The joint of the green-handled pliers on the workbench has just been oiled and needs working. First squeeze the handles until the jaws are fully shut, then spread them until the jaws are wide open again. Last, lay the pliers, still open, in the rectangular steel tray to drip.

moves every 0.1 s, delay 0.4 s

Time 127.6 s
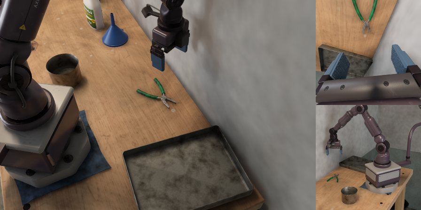C549 R502644417500600501564499577094e449549389

hold
R499501501501504502500
R497503503503510504500
R496505504506517506500
R495506506508521507500
R494508507509524507500
R494509508510524506500
R495509507510525505500
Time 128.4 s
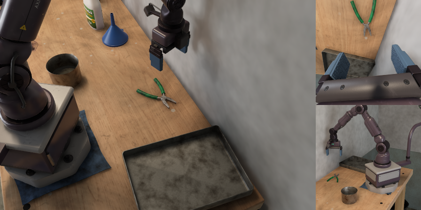C549 R501646418494599508576499565094e451550389

R495509507510525504500
R495510506510525503500
R496510507510524502500
R497510507510524501500
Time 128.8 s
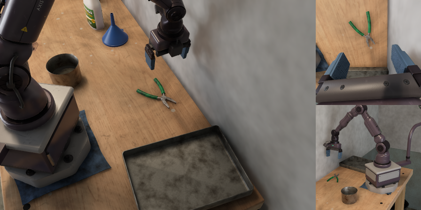C549 R498649421491597523593500538094e453550387

R497510506510525500500
R497510506509525499500
R498510505508525499500
R499509504507522498500
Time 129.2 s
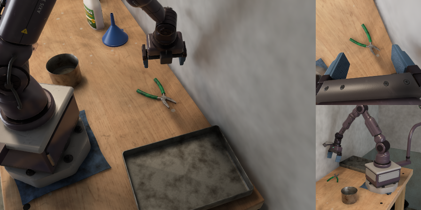C549 R497653424499592539600500502094e454550384

R499507502505516499500
R497508500502511500500
R498505501502510499500e524526451
R500503502503511498500e524531450
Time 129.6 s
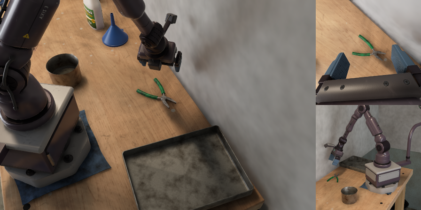C549 R496658426518586547593500464094e458552376

R502503504505516496500e525540455
R500507504506522496500e526547464
R500508503506526495500e525547479
R500510503505526495500e522541495
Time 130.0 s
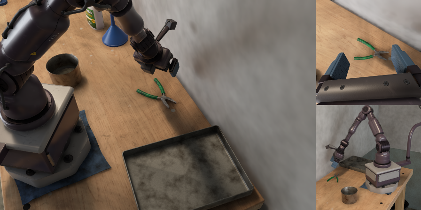C549 R495660426526585547587500451094e467562357

R500510502504526495500e520535509
R499510501503526495500
R498511501502527494500
R498511500502527495500
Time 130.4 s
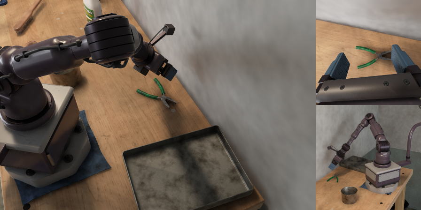C549 R495663428546579541566500425094e478580348

R499511499501527495500
R499511499500527496500
R498511500500527496500
R497511499500527496500
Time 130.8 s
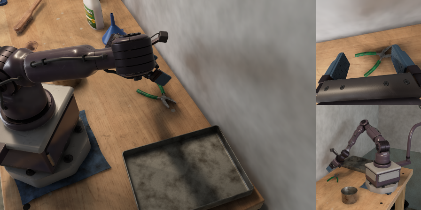C549 R494668428564573522532500405094e485592358

R497511499500526496500
R496511499499526497500
R496511499499527498500e499519527
R496512499499527499500e496509529
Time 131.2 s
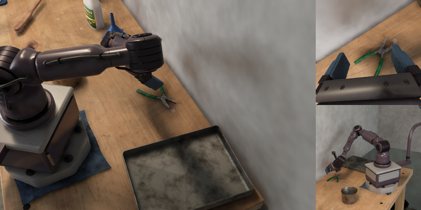C549 R493673428572569491488500401094e488602372

R496511499499527499500e495500529
R496509499500526499500e494497527
R496507499500522499500e494495521
R497504499500516500500e495495516
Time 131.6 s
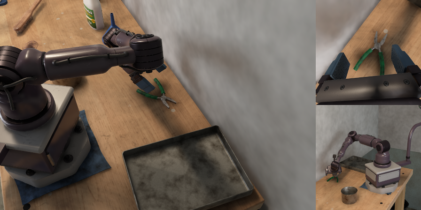C549 R492678428566567466455500411094e487610384

R499502500500509500500e497496509
R500501500
R500500500500501500500
hold
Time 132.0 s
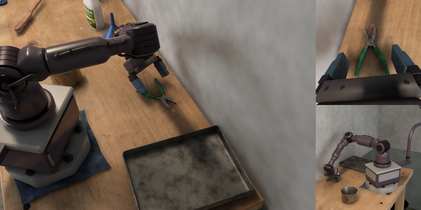C549 R490681427552566445427500431094e485608393

R500500500
R500505499
R500510499e498501505
R499512500e497500508
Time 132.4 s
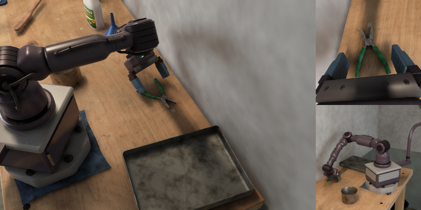C549 R490681427551566444426500433094e484608394

R500511501e497500508
R500509500500501500500e498501505
R500506500
hold
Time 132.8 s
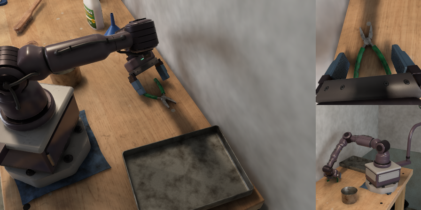C549 R490685427551565444426500433094e484608396

R500501500
R500500500501500500460
R500500500500500500460
R500501500500500500460
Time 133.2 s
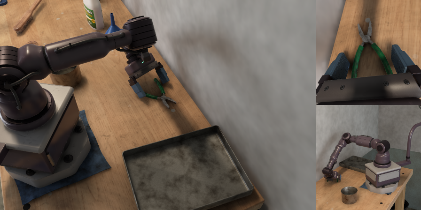C549 R490687427550565444426500433094e483609397

R500501500500500500490
R500500500500500500482
hold
hold
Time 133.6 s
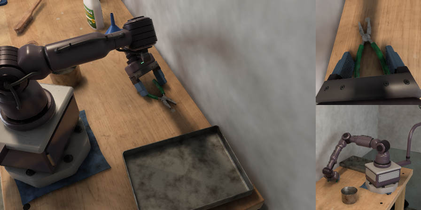C549 R490687427550566444425500433052e483609397

hold
hold
R500500500500500500494
hold
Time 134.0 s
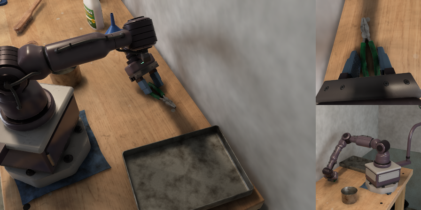C549 R490687427550566444425500433040e483609397

hold
R500500500500500500510
R500500500500500500509
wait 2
R501498500
R501491500
R501487498500499500460
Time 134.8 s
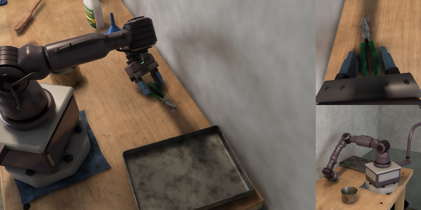C549 R490687427550566444425500433049e483609397

R502489497500499500460
R504494496500499500472
R504498496
R504500495
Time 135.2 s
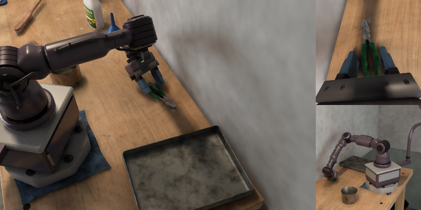C549 R490684427551566444426500433017e483607396

R503501496
R502503498
R500506501
R498507503
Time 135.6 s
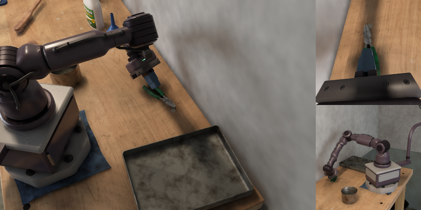C549 R492683425551566445426500432000e484605394

R496506504
R496505504
R496504504
R497503504
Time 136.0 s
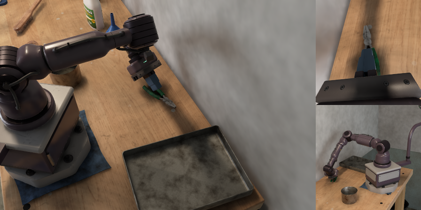C549 R492685425551566445427500432000e484606395

R497502503
R497501502500499500535
R498501502
hold
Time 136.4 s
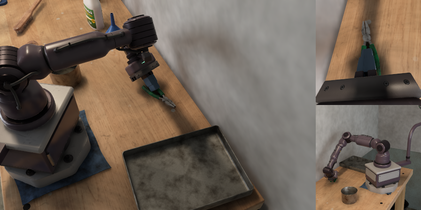C549 R490686427551566444426500432000e483608397

hold
hold
hold
hold
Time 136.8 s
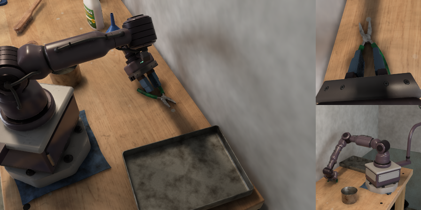C549 R490687428552566445427500432031e483608398

R500494500500499500497
R500488499501497501500
R499487496501491501500
R498491492501485501500
R498496491501485501500e503489486
R498499492500487501500e503494488
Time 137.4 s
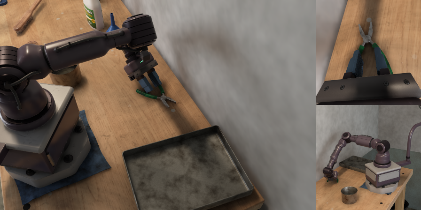C549 R490684427553566447429500429028e483606397

R498501492500489500497
R498502492500489500500
R499507494499486499500
R500511496499484498500
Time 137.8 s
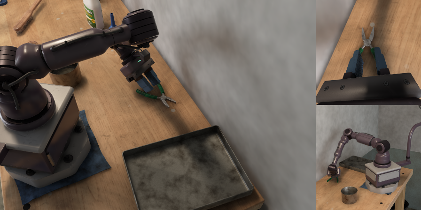C549 R489682424561567459444500417028e484601392

R500511498499489499500
R500509500
R500505500
R500502500
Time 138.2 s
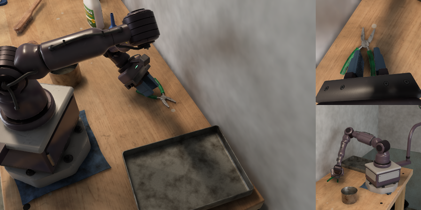C549 R488685421570566473464500407025e485600390

hold
hold
R500500500500500500475
hold
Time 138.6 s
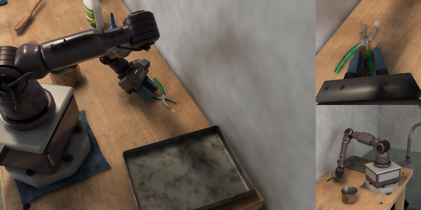C549 R488687421570566474465500406025e485602391

hold
hold
R500498500
R500492498
R502483495
